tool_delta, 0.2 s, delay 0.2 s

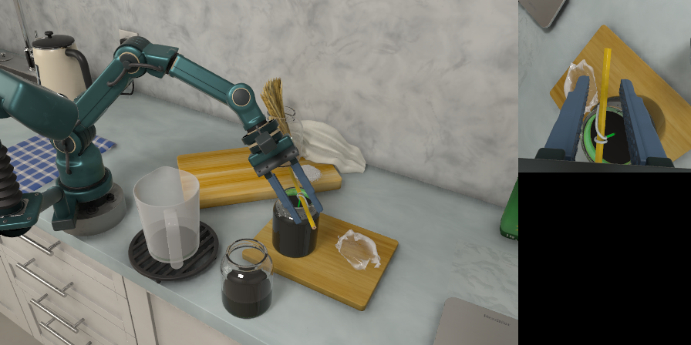R 89 515 649, 51 79 -35, -86 50 -15, 32. Camera 657, 0 55 83, 100 -1 0

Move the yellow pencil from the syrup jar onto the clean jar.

R500501506500500500500
